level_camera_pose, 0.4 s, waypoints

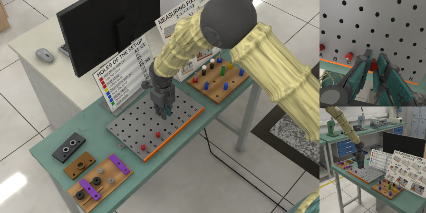R -15 1109 831, 0 100 1, 70 -1 72, 13. Camera 1212, -2 79 61, 100 3 0
R496777458500600501570499572013

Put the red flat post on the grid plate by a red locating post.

R479782445500600500570500572000
